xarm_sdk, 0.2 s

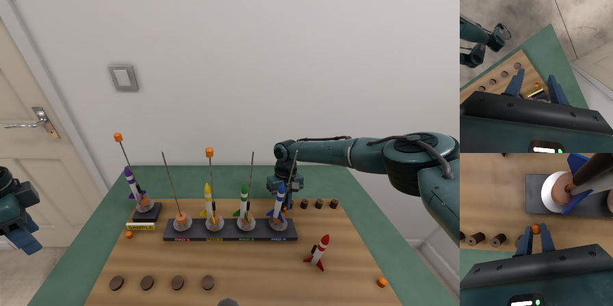R 537 -191 54, -23 -6 -97, -25 97 0, 17. L 327 393 228, -3 3 -100, 71 70 0, 47. Base. Head 0 35. Camera 118 -1 577, 82 -1 -57, -1 -100 0
right.set_servo_cartesian([536.6, -190.9, 54.4, -180.0, -13.9, -165.3])
right.set_gripper_position(129)
left.set_servo_cartesian([326.8, 393.3, 228.3, -179.9, -2.4, 134.6])
left.set_gripper_position(365)
base.move(0.0, 0.0, 0.0)
head.move(-0.5, 35.0)

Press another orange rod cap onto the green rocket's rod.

right.set_servo_cartesian([542.6, -194.9, 101.4, -180.0, -13.9, -165.3])
right.set_gripper_position(1)
left.set_servo_cartesian([326.7, 393.2, 228.3, -179.9, -2.4, 134.6])
base.move(-0.1, 0.1, 0.0)
